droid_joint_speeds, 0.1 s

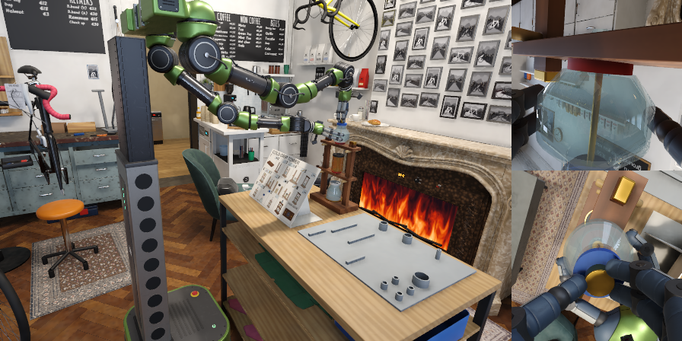R joints 2 64 50 17 -77 154, 833 -219 464, 1 0 -100, -90 -43 -1, 16, tips 0 -17 144, 12 16 146, -12 17 146. L joints -30 46 42 -72 -24 -23, 831 -218 383, 65 -73 -21, 75 67 0, 80, tips 0 48 145, 12 -50 146, -12 -49 146. Torso joints 796. Base. Camera -317 -1230 657, 51 80 -31, 85 -53 2

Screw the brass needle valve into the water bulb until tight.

[0.05, 0.01, -0.04, 0.27, -0.03, -0.36, 0.86, 0.000, -0.040, 0.010, 0.000, 0.031, 0.006, 0.000, 0.036, 0.006, -0.01, 0.01, -0.01, -0.01, 0.00, 0.01, 0.48, 0.000, 0.000, 0.000, 0.000, 0.000, 0.000, 0.000, 0.000, 0.000, 0.000, 0.000, 0.000, 0.00]
